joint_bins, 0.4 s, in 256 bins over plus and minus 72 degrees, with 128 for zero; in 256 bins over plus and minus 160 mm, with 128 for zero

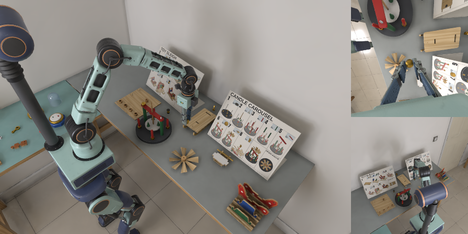R joints 8 27 -18 97 10 57 -128, 498 -188 208, 0 0 -100, 99 15 0, 24. Torso joints 389. Base. Camera -143 -784 1148, 47 50 -73, 73 -68 0

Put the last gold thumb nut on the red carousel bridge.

118 107 135 143 119 132 122 33 128 128 128 128
